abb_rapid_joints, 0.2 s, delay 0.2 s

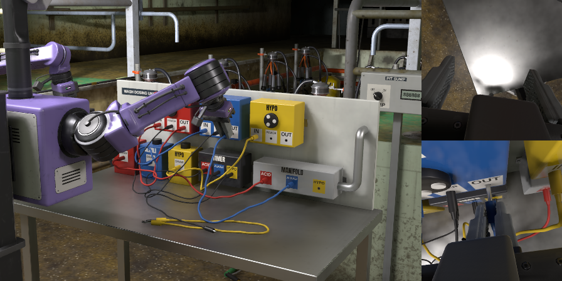R joints 137 51 44 101 -72 -63 64, 623 -284 217, 57 -1 -82, -1 -100 0, 13. L joints 126 61 79 122 -35 -110 70, 425 196 252, 15 -8 -99, -43 -90 0, 94. Torso joints 669. Base. Camera -1007 -1205 610, 84 50 -22, 51 -86 0
T_ROB_R: MoveAbsJ [137.1,50.5,44.2,101.1,-72.1,-62.6,64.5], vmax, fine, tool0;
T_ROB_R: g_MoveTo 13.3;
T_ROB_L: MoveAbsJ [125.8,61.2,78.7,121.6,-35.1,-109.5,69.7], vmax, fine, tool0;
T_ROB_L: g_MoveTo 93.5;
Set_torso [669.1];
Set_base [0.0,0.0,0.0];

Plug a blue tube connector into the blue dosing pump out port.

T_ROB_R: MoveAbsJ [134.0,47.5,45.4,95.3,-70.2,-61.0,60.9], vmax, fine, tool0;
T_ROB_R: g_MoveTo 0.5;
T_ROB_L: MoveAbsJ [125.6,61.2,78.6,121.3,-35.2,-109.5,69.5], vmax, fine, tool0;
Set_base [-0.1,0.0,0.0];
